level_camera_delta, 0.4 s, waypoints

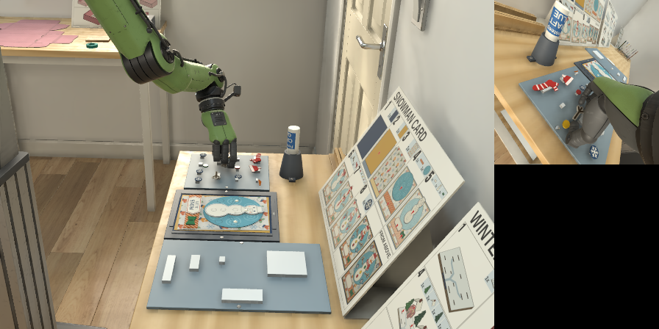R -41 648 1288, 0 100 -3, 34 -3 -94, 24, tips 17 20 106, 17 75 108, 7 43 75, -10 40 66. Base. Camera 645, 1 45 89, 100 -2 0

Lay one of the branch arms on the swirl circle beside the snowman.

R500500499500500500493t500504500i500493500m500500500r500500500 B500500500
